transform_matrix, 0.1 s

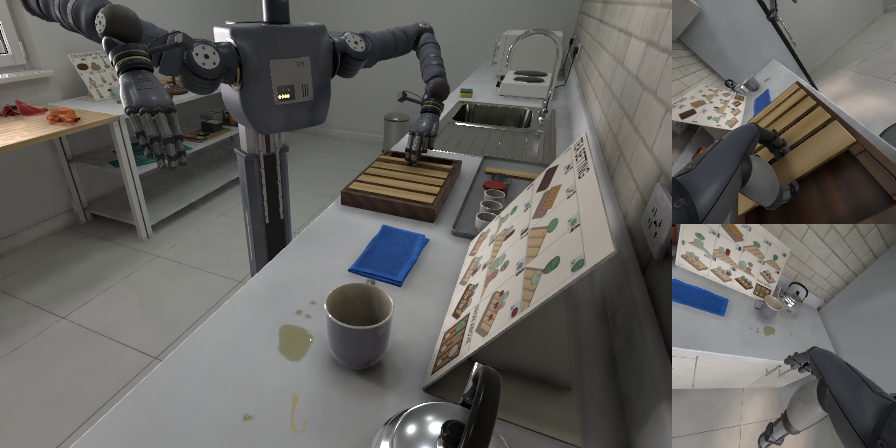R 388 -412 1124, 0 0 -100, 100 0 0, 96, tips 15 -12 123, 21 106 124, 4 106 125, -13 107 122, -28 104 102. L 337 272 952, 8 -15 -99, -49 86 -17, 38, tips 14 -21 124, 23 -74 125, 6 -74 126, -10 -43 56, -22 -42 51. Base. Camera 1137 -576 1364, -71 51 -48, 58 82 0
right matrix: 0.000 1.000 0.000 0.388 1.000 0.000 0.001 -0.412 0.001 0.000 -1.000 1.124; gripper: 0.096; thumb: 0.015 -0.012 0.123; index: 0.021 0.106 0.124; middle: 0.004 0.106 0.125; ring: -0.013 0.107 0.122; little: -0.028 0.104 0.102
left matrix: -0.869 -0.487 0.084 0.337 -0.494 0.856 -0.148 0.272 0.000 -0.170 -0.985 0.952; gripper: 0.038; thumb: 0.014 -0.021 0.124; index: 0.023 -0.074 0.125; middle: 0.006 -0.074 0.126; ring: -0.010 -0.043 0.056; little: -0.022 -0.042 0.051
base: 0.000 0.000 0.000

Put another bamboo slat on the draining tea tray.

right matrix: 0.000 1.000 0.000 0.388 1.000 0.000 0.000 -0.412 0.000 0.000 -1.000 1.125
left matrix: -0.870 -0.485 0.083 0.337 -0.492 0.858 -0.148 0.272 0.001 -0.170 -0.985 0.952; gripper: 0.042; thumb: 0.013 -0.018 0.124; index: 0.023 -0.076 0.125; middle: 0.006 -0.076 0.126; little: -0.021 -0.041 0.052
